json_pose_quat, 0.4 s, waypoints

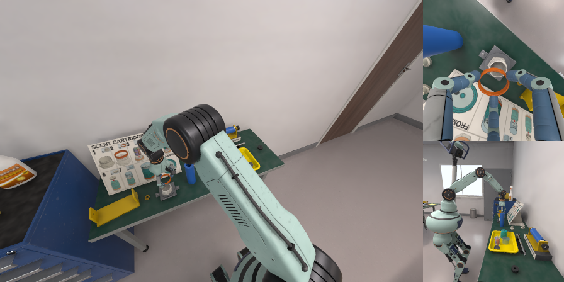R 525 189 127, -1 -1 -100, 0 100 -1, 53, tips 0 -35 146, 30 17 146, -29 17 146. Base. Camera 46 171 776, 64 -35 -68, -48 -88 0
{"arm": {"position": [0.525, 0.189, 0.127], "rotation": [0.004, 0.000, -1.000, 0.004], "gripper": 0.053, "thumb": [0.000, -0.035, 0.146], "index": [0.030, 0.017, 0.146], "middle": [-0.029, 0.017, 0.146]}, "base": [0.000, 0.000, 0.000]}

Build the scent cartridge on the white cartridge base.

{"arm": {"position": [0.525, 0.193, 0.072], "rotation": [-0.001, -0.001, -1.000, 0.001], "gripper": 0.038, "thumb": [0.000, -0.023, 0.142], "index": [0.015, 0.008, 0.140], "middle": [-0.014, 0.008, 0.141]}}
